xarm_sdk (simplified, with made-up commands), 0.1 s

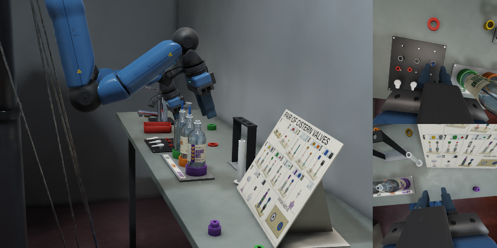R 486 -249 1091, 34 2 -94, 7 -100 0, 32. L 546 303 923, 34 -1 -94, -2 -100 1, 26. Base. Camera 49 -1604 1383, 26 94 -23, 97 -26 2
right.set_servo_cartesian([485.8, -249.1, 1091.2, 179.9, -19.6, 3.8])
right.set_gripper_position(292)
left.set_servo_cartesian([546.0, 303.2, 923.2, 179.5, -19.7, -0.7])
left.set_gripper_position(233)
base.move(0.0, 0.0, 0.0)

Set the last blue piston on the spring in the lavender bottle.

right.set_servo_cartesian([485.4, -249.4, 1091.3, 179.9, -19.6, 3.8])
left.set_servo_cartesian([555.1, 305.9, 906.8, 180.1, -20.2, -0.4])
base.move(-0.1, 0.0, 0.0)
